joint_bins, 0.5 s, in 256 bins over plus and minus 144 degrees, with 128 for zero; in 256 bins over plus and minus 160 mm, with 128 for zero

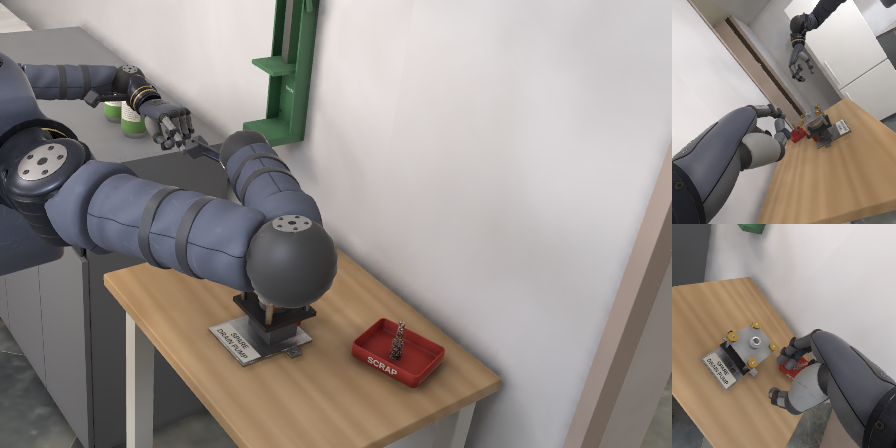R joints 116 73 -116 142 63 -61 58, 409 -211 262, 0 0 -100, 95 33 0, 36, tips 15 22 124, 24 72 125, 6 73 126, -10 40 66, -22 39 60. L joints 39 56 -44 82 142 -72 -89, 501 222 201, 3 -64 -77, -3 77 -64, 0, tips 32 -78 95, 29 -109 121, 6 -40 64, -10 -38 59, -22 -37 55. Torso joints 797. Camera -302 -1082 958, 61 62 -50, 76 -64 12

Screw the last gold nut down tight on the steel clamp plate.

129 134 129 125 140 132 104 96 128 128 128 128 128 128 128 128 128 128 128 128 128 128 128 128 128 128 128 128 128 128 0 128 128 128 128 128 128 128 128 128 128 128 128 128 128 128 128
